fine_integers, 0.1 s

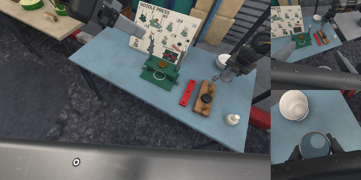R 608 -515 121, 30 -29 -91, -70 -71 0, 60. L 403 40 512, 38 -67 -64, -86 -50 2, 110. Base. Camera 120 3 668, 52 3 -85, 6 -100 0
60780,-51530,12087,26988,-11123,5945,5978,40259,4010,51193,21813,-12453,10044,11000,0,0,0

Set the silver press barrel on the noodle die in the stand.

63697,-46796,14950,27409,-10330,6011,4979,40132,4037,51198,21803,-12454,10058,11000,-3,0,-3
